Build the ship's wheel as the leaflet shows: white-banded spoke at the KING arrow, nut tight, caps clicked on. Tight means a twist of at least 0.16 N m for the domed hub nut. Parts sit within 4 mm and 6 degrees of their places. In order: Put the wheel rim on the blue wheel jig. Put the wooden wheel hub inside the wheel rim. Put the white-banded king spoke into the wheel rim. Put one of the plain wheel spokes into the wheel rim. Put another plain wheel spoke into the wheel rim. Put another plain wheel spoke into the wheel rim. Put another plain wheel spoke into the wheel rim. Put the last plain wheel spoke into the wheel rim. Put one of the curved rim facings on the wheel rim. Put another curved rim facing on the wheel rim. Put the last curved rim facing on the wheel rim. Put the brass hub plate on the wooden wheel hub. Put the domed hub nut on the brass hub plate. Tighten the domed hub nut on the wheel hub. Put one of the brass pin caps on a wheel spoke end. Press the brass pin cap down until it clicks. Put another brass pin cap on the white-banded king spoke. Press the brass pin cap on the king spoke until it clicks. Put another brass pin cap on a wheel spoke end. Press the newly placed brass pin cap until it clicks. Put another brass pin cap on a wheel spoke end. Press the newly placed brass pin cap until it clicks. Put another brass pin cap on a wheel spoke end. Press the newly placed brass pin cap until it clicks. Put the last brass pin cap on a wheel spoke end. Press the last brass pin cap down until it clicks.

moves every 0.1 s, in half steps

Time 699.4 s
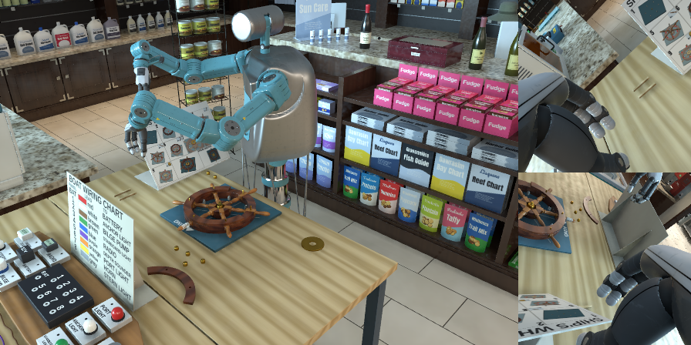C528 R375660727501600500502500400046t515517625i521577625m504577625e421647787 L391666608500600500569500428030t515476624i521431625m504430625e468649600

B500502475
B500501484
hold
hold
hold
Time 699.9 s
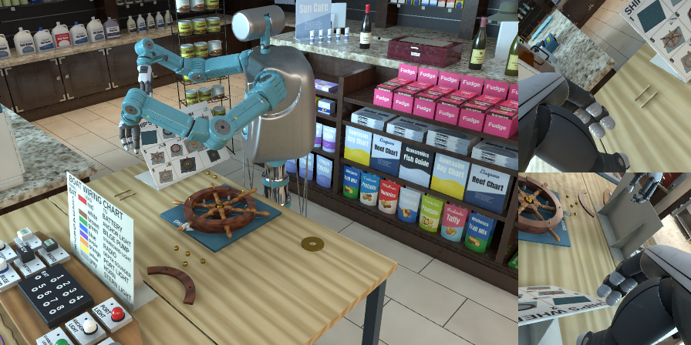C528 R376660734500600500497500400046t515517625i521577625m504577625e424647791 L386666614500600500565500424030t515476624i521431625m504430625e462649601

hold
hold
hold
E511499
E531496
E559492
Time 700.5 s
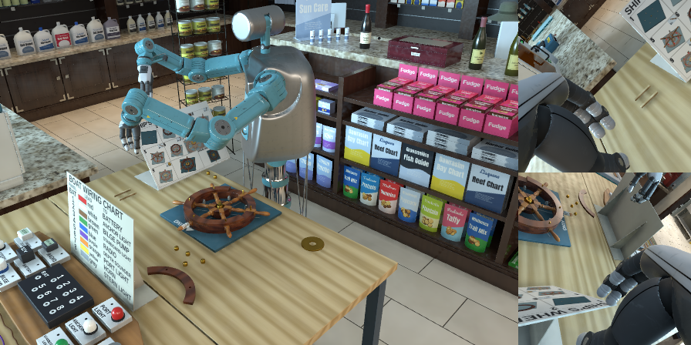C528 R376660733500600500497500400046t515517625i521577625m504577625e424647791 L386666614500600500565500424030t515476624i521431625m504430625e462649601

E588488
E614484
E636481
E652479
E663478
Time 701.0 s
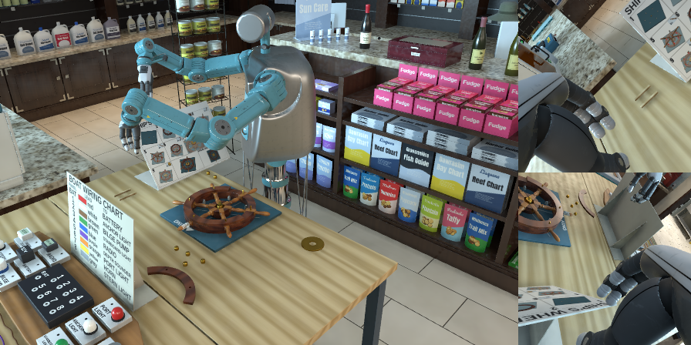C528 R376660733500600500497500400046t515517625i521577625m504577625e424647791 L386666614500600500565500424030t515476624i521431625m504430625e462649601

E666478
E662478
E651480
E634482
E612485
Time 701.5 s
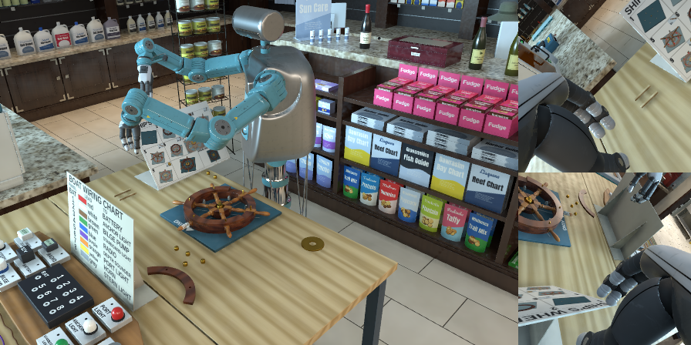C528 R376660733500600500497500400046t515517625i521577625m504577625e424647791 L386666614500600500565500424030t515476624i521431625m504430625e462649601

E585488
E554492
hold
hold
hold
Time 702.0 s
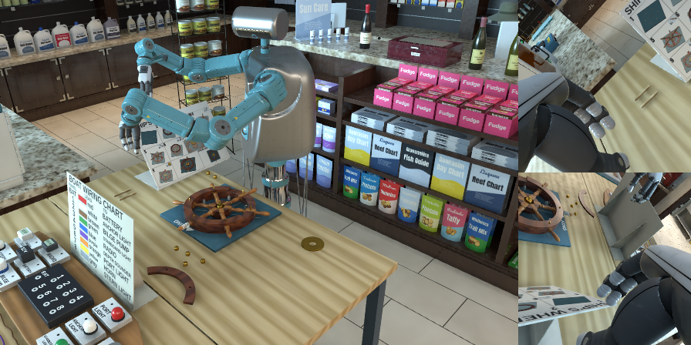C528 R376660733500600500497500400046t515517625i521577625m504577625e424647791 L386666614500600500565500424030t515476624i521431625m504430625e462649601

hold
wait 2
R499500503 L503502498500498500500t500501500i500499500
R498500520500504500500 L520508495500492500500t500506500i500494500m500494500
R497500541500508500500 L540518490500484500500t500508500i500492500m500493500
R496500568500514500500 L566530482500474500500i500494500m500494500
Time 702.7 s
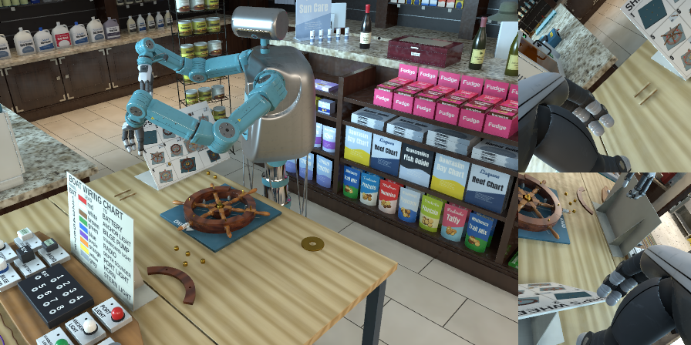C528 R375660738500600500494500400046t515517625i521577625m504577625e425648794 L390668613500600500570500428040t515480624i521425626m504425626e467652598

R494500587500518500500 L585538475500466500500
R494500595500520500500 L594540474500464500500
R494500595500520500500 L591538476502464499500e649442446
R494500583500518500500 L578534482502470499500e634382455
R494500569500516500500 L563528488502476499500e600336475
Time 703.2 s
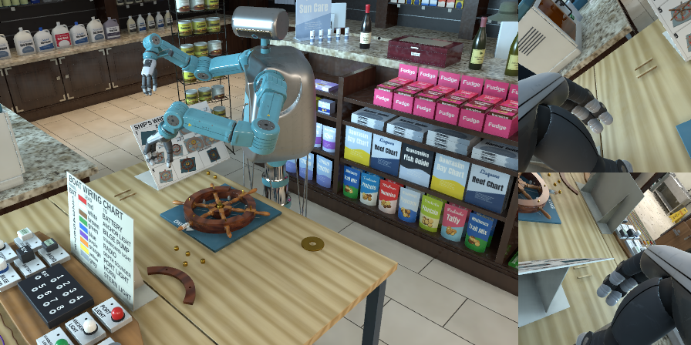C528 R374660761500600499477499403046t515517625i521577625m504577625e430650809 L412678607500600499588500453046t515484624i521423626m504423626e502642584

R495500561502514499500 L554526489502480499500e566330500
R492500568502514499500 L561528482502476499500e552356518
R492500584500516500500 L578536474500468500500e552382529
R493500597500520500500 L588540468501462502500
R493500602500522500500 L584542466500460500500
